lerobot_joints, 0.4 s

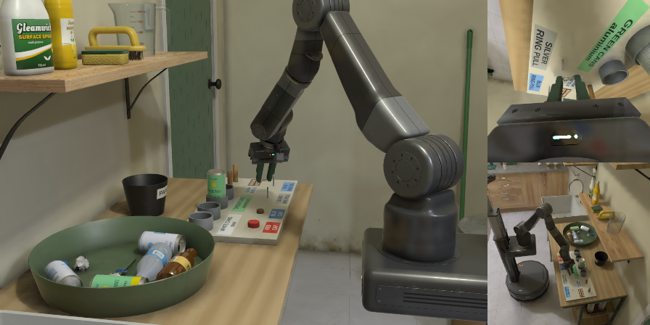R joints 41 50 88 -26 19 -138, 467 -474 86, 22 -38 -90, 87 50 0, 23. Torso joints 458. Base. Camera 189 1131 538, 20 -95 -24, -98 -21 -1
{"j1.pos": 41.0, "j2.pos": 50.5, "j3.pos": 87.6, "j4.pos": -25.5, "j5.pos": 18.9, "j6.pos": -138.2, "grip.pos": 21, "t1.pos": 458.2, "forward.pos": 0.0, "left.pos": 0.0, "turn_left.pos": 0.0}

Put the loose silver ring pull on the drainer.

{"j1.pos": 41.6, "j2.pos": 52.3, "j3.pos": 87.3, "j4.pos": -27.3, "j5.pos": 17.8, "j6.pos": -137.1, "grip.pos": 19, "t1.pos": 458.2, "forward.pos": 0.0, "left.pos": -0.1, "turn_left.pos": 0.0}
